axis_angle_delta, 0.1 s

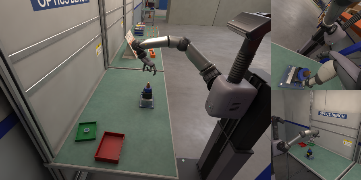R 467 -256 246, 0 -11 -99, -89 45 -5, 70, tips 13 -2 105, 20 80 105, 5 80 105, -9 34 56. Base. Camera 525 667 710, 3 -83 -56, -100 -5 3

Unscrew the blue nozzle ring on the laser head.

position: 0.7 1.5 -1.8; rotation: 0.17 -0.04 -0.98 20.6; gripper: 7.0; thumb: 0.0 0.0 0.0; index: 0.0 0.0 0.1; middle: 0.0 0.0 0.0; ring: 0.0 0.0 0.0
